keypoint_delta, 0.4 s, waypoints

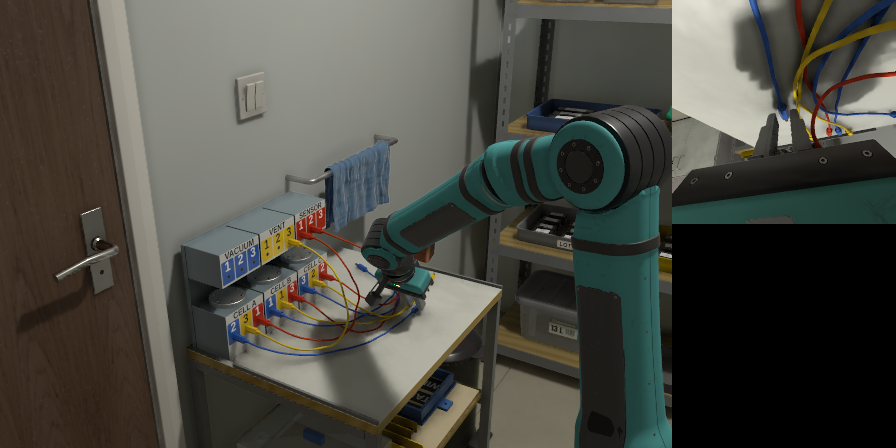R 157 743 1312, 32 84 44, -81 0 59, 17. Base. Camera 769, -1 39 92, 100 2 0

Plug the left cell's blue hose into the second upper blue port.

R500510499 B500500500
